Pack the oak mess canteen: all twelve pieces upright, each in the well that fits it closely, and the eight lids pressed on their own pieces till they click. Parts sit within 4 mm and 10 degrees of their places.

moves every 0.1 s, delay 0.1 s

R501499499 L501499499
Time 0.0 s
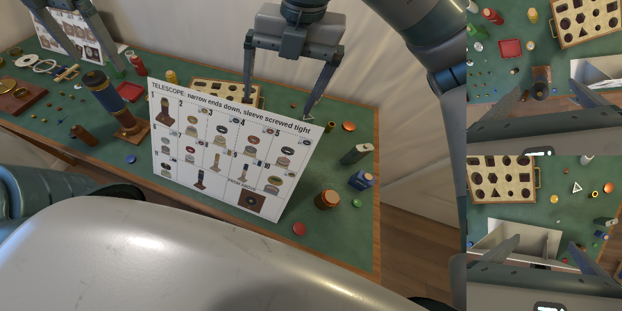C561 R527577329500600500594500467128e602546318 L414572360500600500594500467128e355542313

R501498499 L501497499
R501495499e499496500 L501494499e500496501
R500490498e499491500 L501489498e500491501
R500484498e499485500 L501484498e500484500
R500479498e499481500 L500479498e500480500
R501473498e499477500 L500473498e501478502
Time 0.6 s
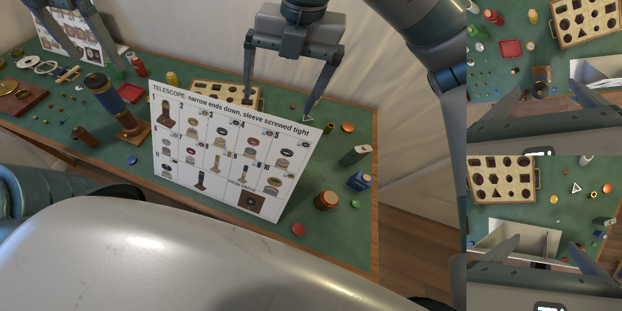C561 R527577329500600499594500467128e602546318 L415572360500600500594500467128e355542313

R501471499e499475500 L501471499e502476503
R501473499e499476500 L501473499e501478503
R500474499e499476500 L501473499e501476502
R500476498e499478501 L500475498e501477501
R500476498e499478500 L500476498e500477501
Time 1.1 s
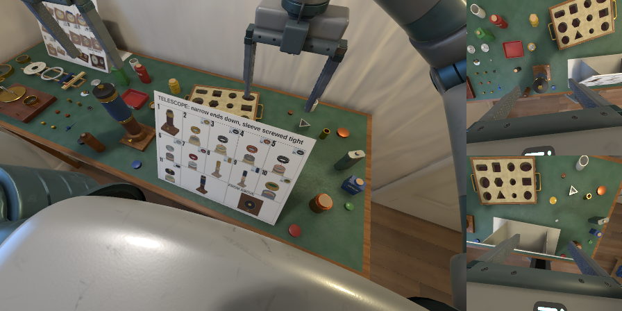C561 R527575329500600499594500467128e602544318 L415570360500600500594500467128e355541313

R501475498e500477500 L500475498e500476501
R501473499e500475500 L501473499e500474501
R501472499e500474500 L501471499e500473501
R501471498e499473500 L501470499e501472502
R501472498e499474500 L501471498e500473501
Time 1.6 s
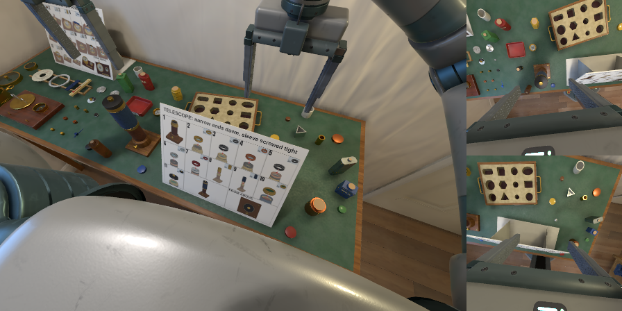C561 R527575329500600499594500467128e602544318 L414570360500600500594500467128e355542313

R500471498e499473500 L501471498e500473501
R500473498e499474500 L501472498e500473501
R500472499e499473500 L500471499e500472501
R501471499e500472500 L500470499e500471501
R501470499e500471500 L501470499e500470501
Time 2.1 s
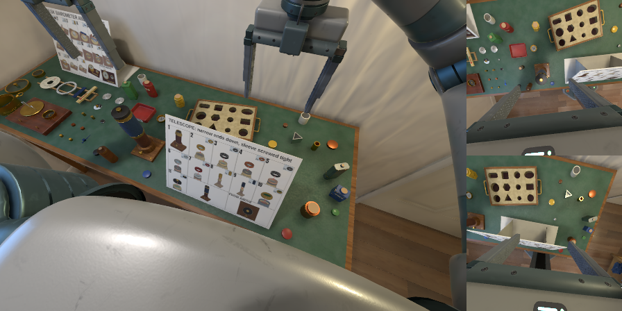C561 R527575329500600499594500467128e602545318 L415570360500600500594500467128e355542313

R501470498e500471500 L501470498e500470501
R501469498e499471500 L501469498e501470501
R501472498e499475500 L501472498e500474501
R501473498e499476500 L501473498e501475502
R500474498e499476500 L501474498e500475501
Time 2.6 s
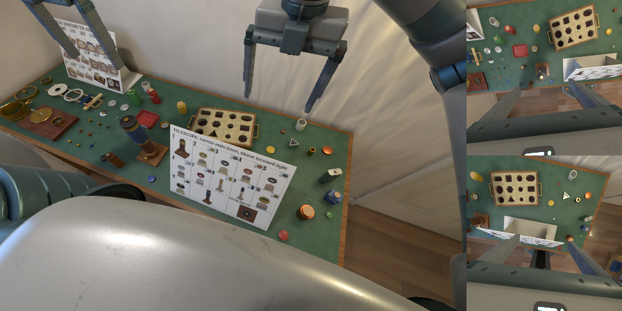C561 R527575329500600499594500467128e602544318 L414570360500600500594500467128e355541313

R500474499e499475500 L501474499e500474501
R500474499e499475500 L501473499e500474501
R501474498e500476500 L500473498e500474501
R501472498e500474500 L500471498e501473501
R501474498e500476500 L501474498e500475501
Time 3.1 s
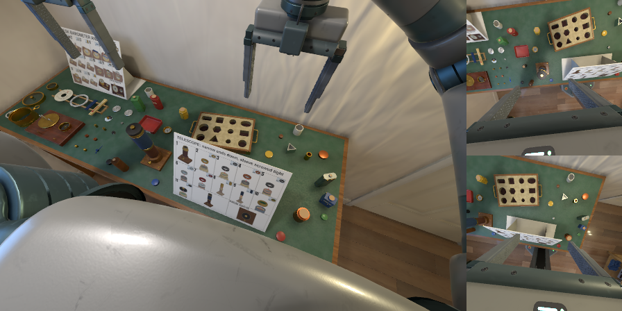C561 R527575329500600499594500467128e602543318 L415570360500600500594500467128e355541313

R501475498e500477500 L501475498e500475500
R501479498e500480500 L501479498e500477500
R501483498e500483500 L501482498e499479499
R501488499 L501487498e500487501
Le501491501
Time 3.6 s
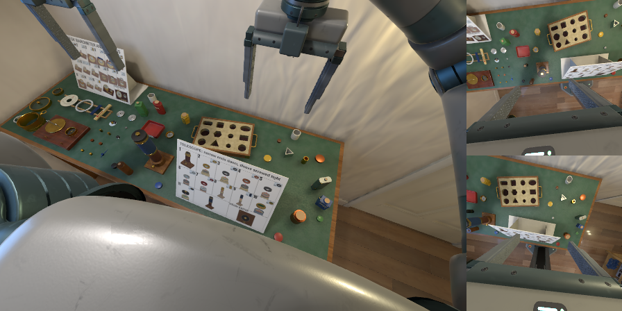C561 R527576329500600499594500467128e602545317 L414571360500600500594500467128e355542313

hold
L501498499
hold
hold
hold
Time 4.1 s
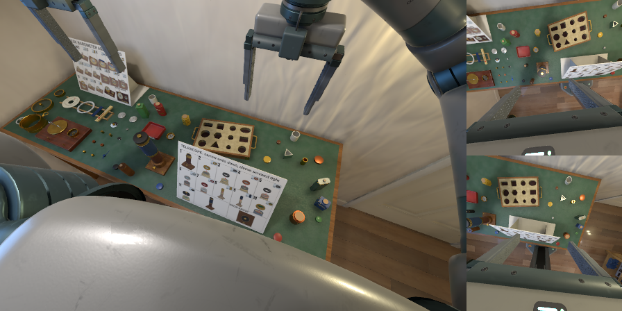C561 R527577329500600499594500467128e602546317 L414572360500600500594500467128e355542312

B501501500
B503507500
R500499498 B507517500
B512529500
B517539500
B520547500
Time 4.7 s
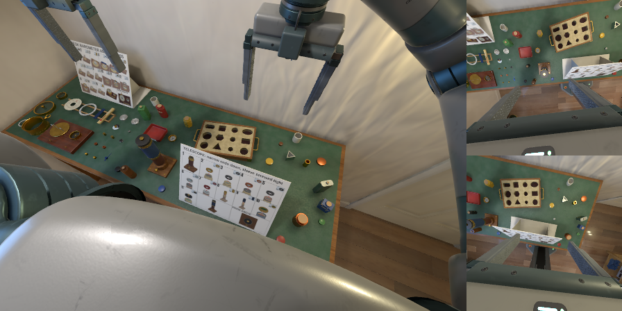C560 R526577330499600500594501467128e599546321 L414571360500600500594500467128e352542315

B523552501
B524556501
B525557500
B524556500
B523553501
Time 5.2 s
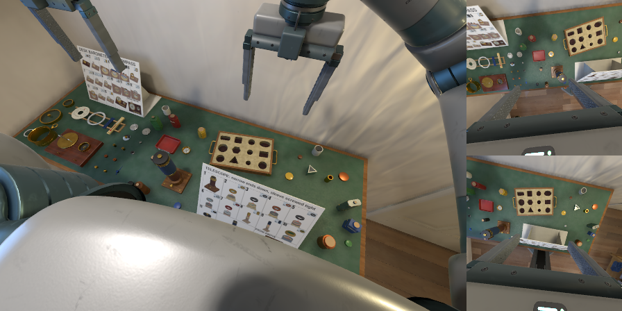C561 R527577329500600499594500467128e602546317 L414572360500600500594500467128e355542312

B521548501
B518541500
B513532500
B509521500
B504509500
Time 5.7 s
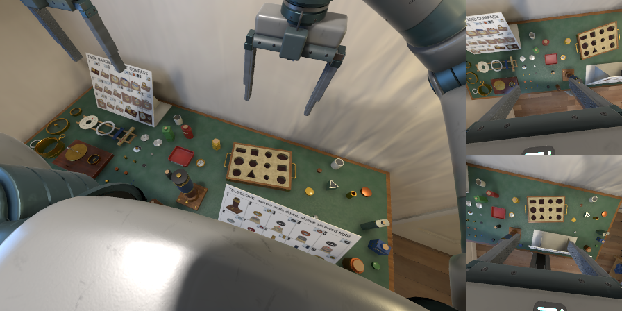C561 R527577328500600499594500467128e603546317 L415573359500600500594500467128e355542312

hold
hold
hold
hold
hold
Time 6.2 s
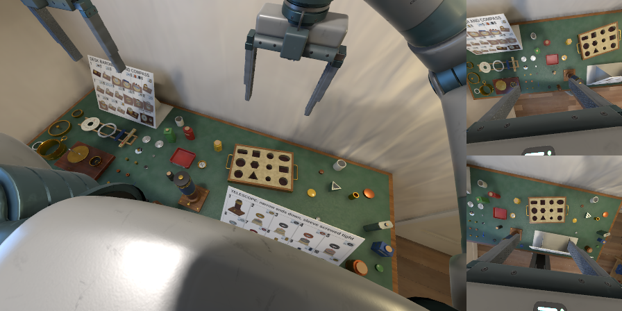C560 R527577329499600500594500467128e602546318 L415572360500600500594500467128e354542313

hold
hold
hold
hold
hold
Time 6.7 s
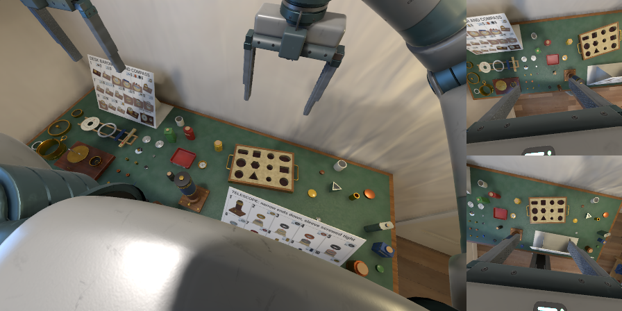C561 R527577329500600499594500467128e603546317 L415572360500600500594500467128e355542312

hold
hold
L501506502
L503514506
L504529514
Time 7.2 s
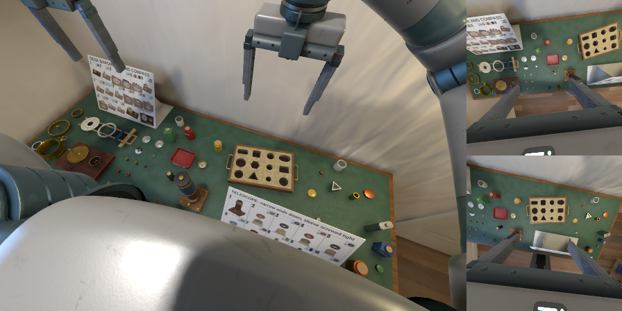C561 R527577329500600499594500467128e602546317 L415573360500600500594500467128e355542312

L505542522
L505554529
L505559533
L505561535
R501499498 L506561536
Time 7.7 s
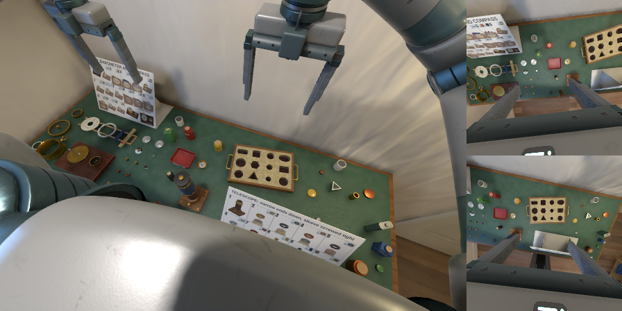C561 R527577329500600499594500467128e602546317 L416590370500600499594500467128e356545315

L507561536
L507561536e514511522
L506561536e516510524
L506560537502500500460
L506561537502500500460
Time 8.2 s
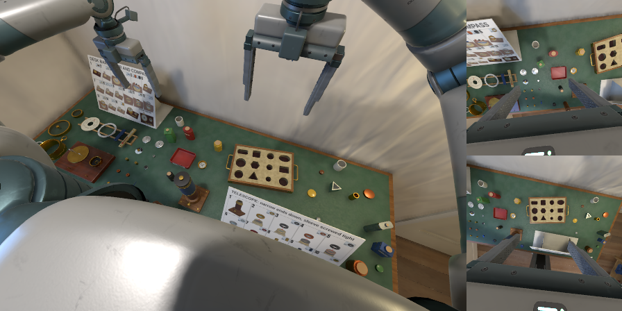C561 R527577329500600500594500467128e602546317 L418616385500600499594499467128e361550322

L506560537502500500460
L506561537501500500471
L506561537
L506562536e534523531
L506562535
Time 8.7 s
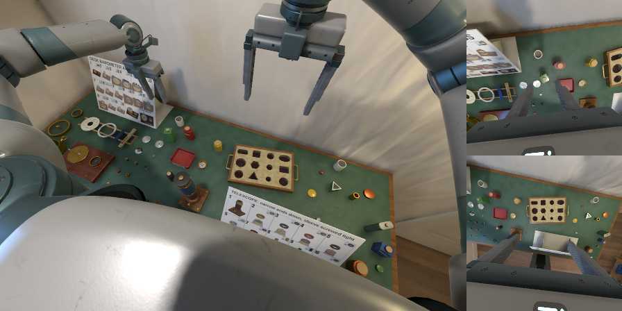C561 R527577329500600500594500467128e602546317 L420639399500600499594499466058e371557334

L506562534
L506563532
L505564529
L505564526
L504560520
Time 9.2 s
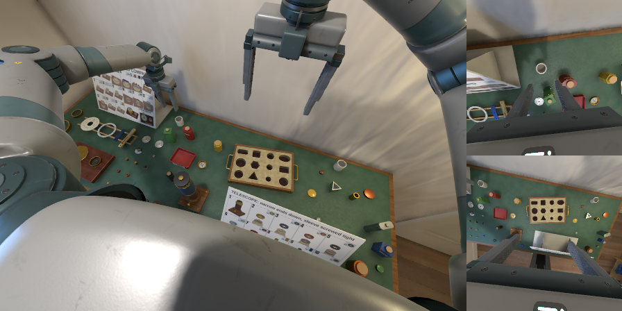C561 R527577329500600500594500467128e602545317 L423668415500600498594499466058e386569344

L503552513e537532512
L502539507
L501526502
L501514500
L500506499
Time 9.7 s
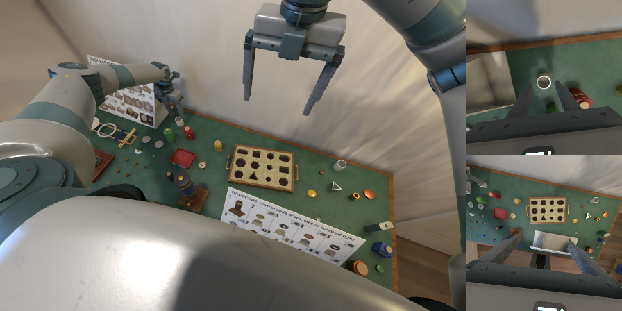C561 R527577328500600499594500467128e602545317 L424689420500600499594499466058e399581349

hold
hold
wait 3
L501498498
L501497497
hold
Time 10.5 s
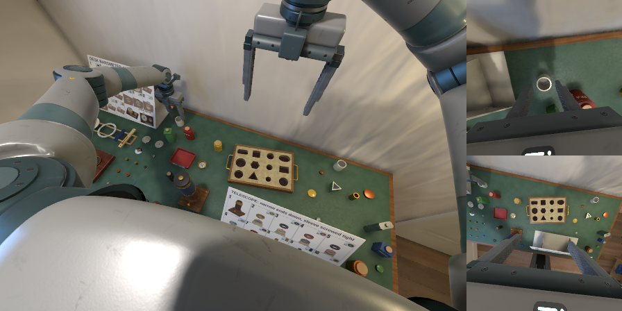C561 R527577328500600499594500467128e602546317 L423691420500600500594500466058e400582349

hold
hold
L501504498
L500510499
L500517499
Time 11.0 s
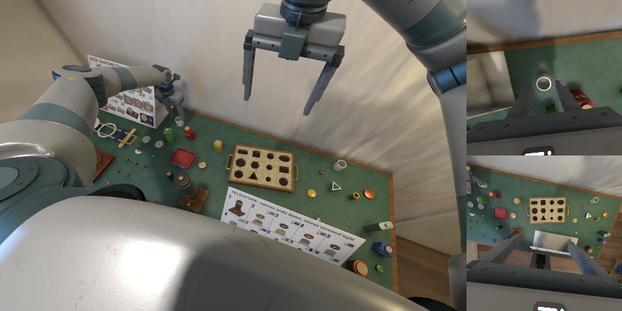C561 R527577328500600499594500467128e602546317 L424691420500600500594500466058e399582349

L500519499
L501517498
L501512498
hold
hold
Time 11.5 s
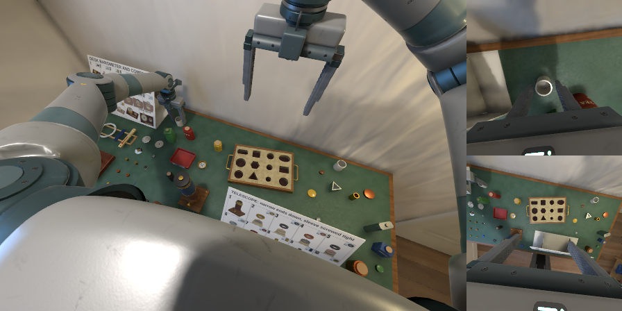C561 R527577328500600499594500467128e602546317 L424698420500600499594500466058e403587349

L500499499
L500499499501500500460
L500499498501500500460
L500498498500500500460
L500498498500500500490
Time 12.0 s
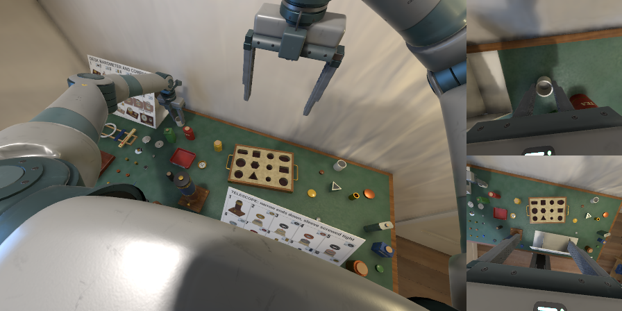C561 R527577328500600499594500467128e602546317 L424699420500600500594500466041e404588349

L501498498500500500490
L501498499500500500490
hold
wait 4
L501491498
L501481498
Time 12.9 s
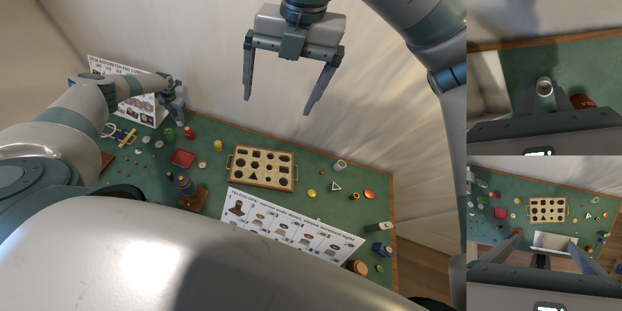C561 R527577328500600499594500467128e602546317 L423699420500600500594500466041e404588349

L503464496
L507450491e477468500
L516443482
L525443473
L535451463
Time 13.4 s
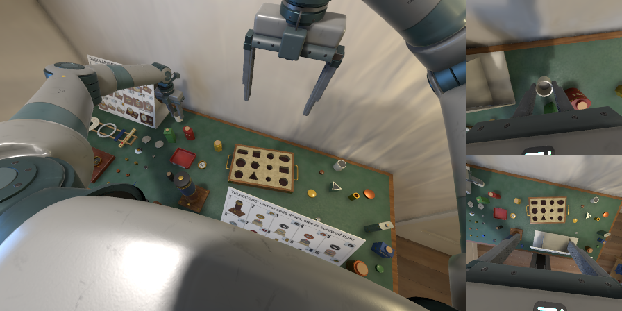C561 R527577328500600499594500467128e602545317 L425688419500600500594500466041e395578348

L542460457
L547471452499500500500
L550479449
L552487448e503496503
L553492447e507499505
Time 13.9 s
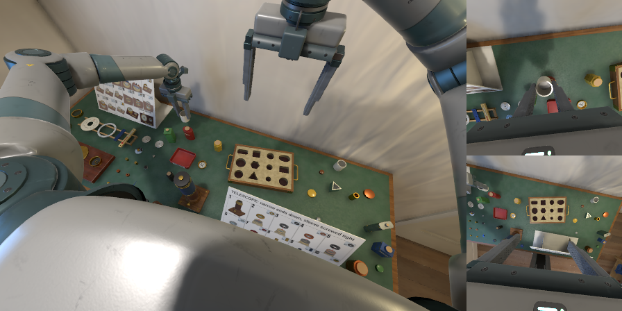C561 R527577329500600499594500467128e602546317 L442670402500600501594501467041e387570345

L553496447e513503508
L552499447e518507510
L552503447e521510511
L552506447e527513513
L552508447
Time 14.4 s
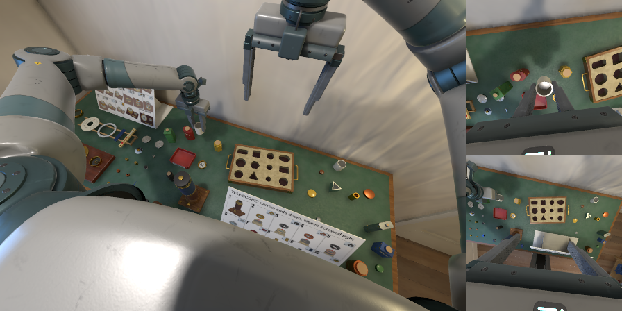C561 R527577329500600499594500467128e602545317 L461668383500600500594500467041e391571348

L552509448
L551511448
L551513449
L550515449e545525511
L550518450e548526510
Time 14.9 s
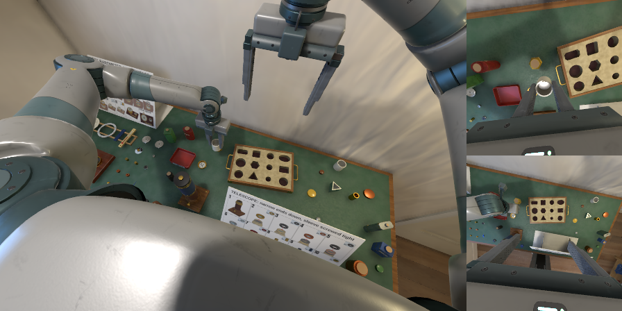C561 R526577329500600499594500467128e602545317 L484673360500600500594500467041e404579353

L549520451
L546523453
L540523459
L531524467
L519521480
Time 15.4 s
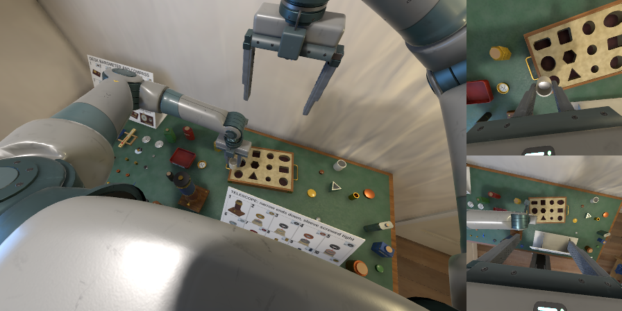C561 R526577329500600499594500467128e601545317 L503682341500600500594500466041e424590355

L510517490
L503511495
L501506498
hold
hold
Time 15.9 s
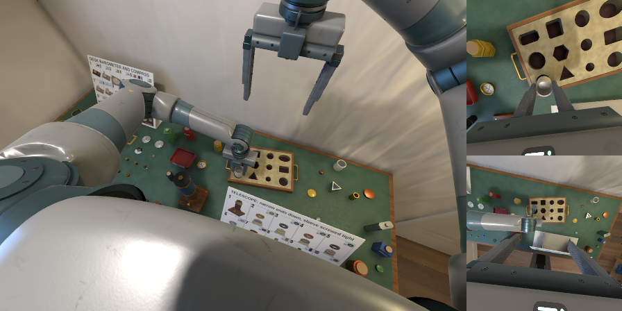C561 R526577329500600499594500467128e601545317 L508689336500600500594500467041e429597354

hold
L500499499
hold
L499500499
hold
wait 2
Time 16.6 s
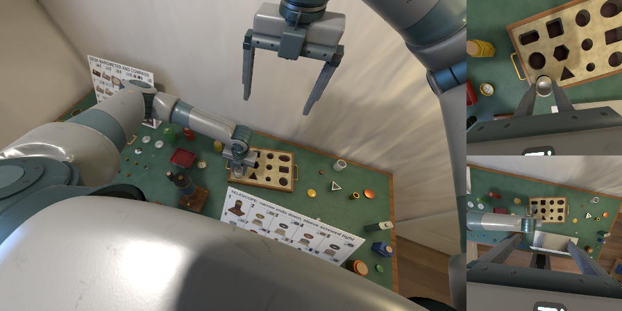C561 R526577329500600499594500467128e601545317 L508690336500600500594500466041e429597354

L499502500
L498504500
L498506500
L499506499e502500500
L500506499
L501506499
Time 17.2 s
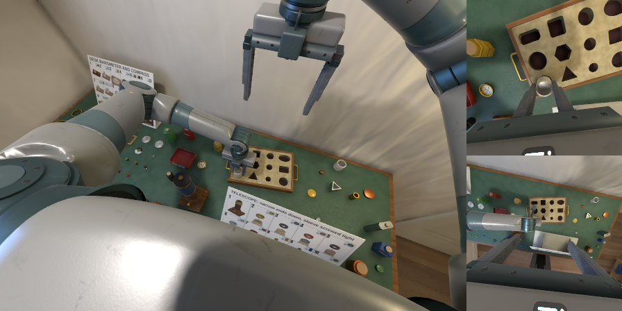C561 R526577329500600499594500467128e601545317 L508692337500600500594500466041e429598353

L500507499
L500506498
L500504498
hold
hold
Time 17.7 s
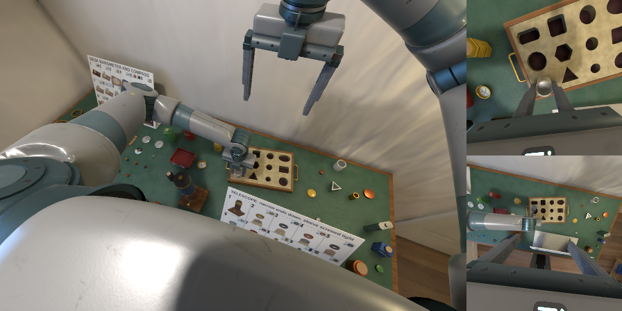C561 R526577329500600499594500467128e601546317 L508695337500600500594500467041e429599353

hold
hold
L500503499
L499506499500500500510
L499506499500500500508
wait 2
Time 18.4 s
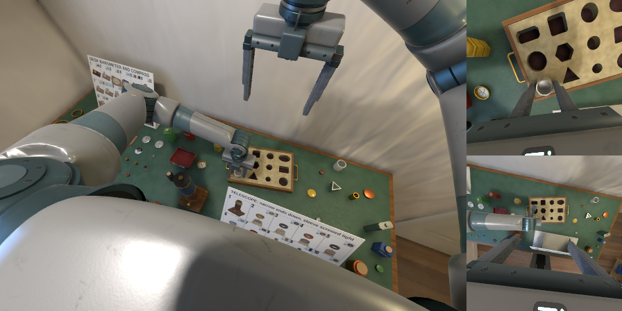C561 R526577329500600499594500467128e601546317 L507696337500600500594500466049e429600352

hold
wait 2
L501492499
L501484499
L500476500500499500500
L497472504500498500500
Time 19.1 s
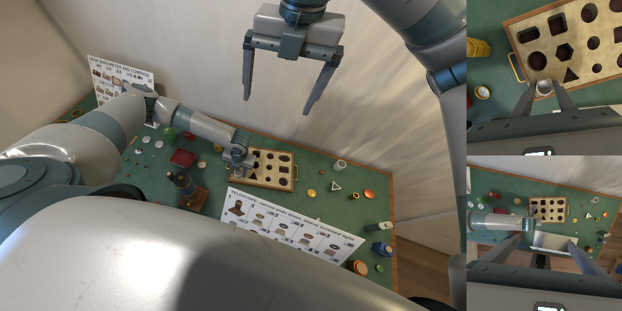C561 R526577329500600499594500467128e601546317 L508695337500600500594500467049e429599352

L489475515500493501500
L481480528500489501500e478481504
L473486542500486500500e471480502
L467489551500486500500e466479500
L463491555500486500500e466480498
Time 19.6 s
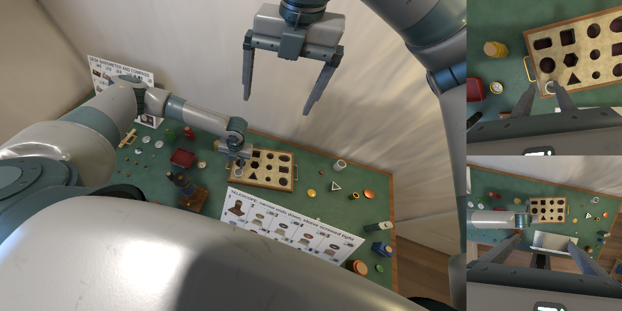C561 R526577329500600499594500467128e601546318 L504686343500600500597500474049e422592354

L462492557500486500507
L463493556500486500500
L464496554500485500500
L470498546501486500500
L476502536501487500500
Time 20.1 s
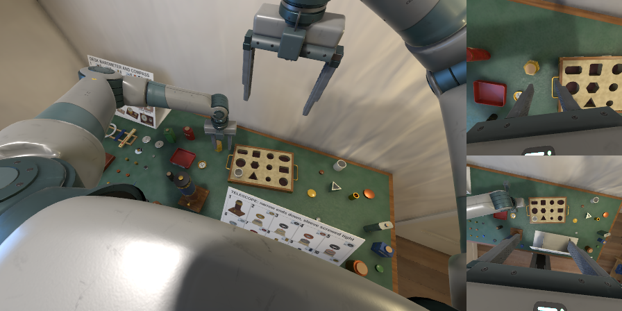C561 R526577329500600499594500467128e602546317 L487683368500600499600500497056e409585353

L486506521501491500500
L493509510
L498509502
hold
hold
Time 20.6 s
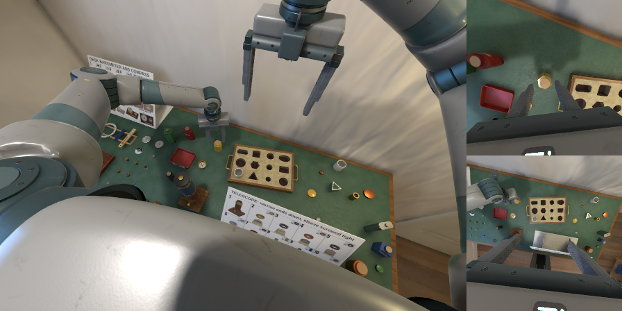C561 R526577329500600499594500467128e602546317 L481686378501600500600499509056e406586351

L501500499
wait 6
L501498498
hold
hold
hold
L501504499
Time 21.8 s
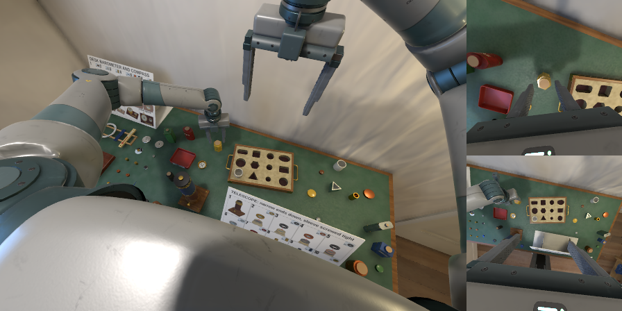C561 R526577329500600499594500467128e602546317 L481687377500600500600500509056e407586351

L501511499e508504502
L501519499
L501524499
L501525499
L501523498
